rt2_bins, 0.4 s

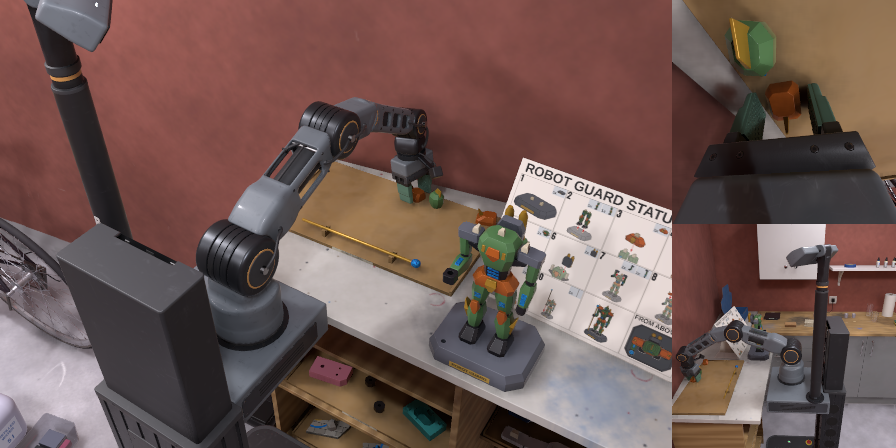R 651 -43 25, -5 -17 -98, -96 26 0, 54. Base. Camera -615 -714 1121, 62 45 -64, 56 -83 -4

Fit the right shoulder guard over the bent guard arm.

0 128 128 128 128 128 128 191 128 128 128
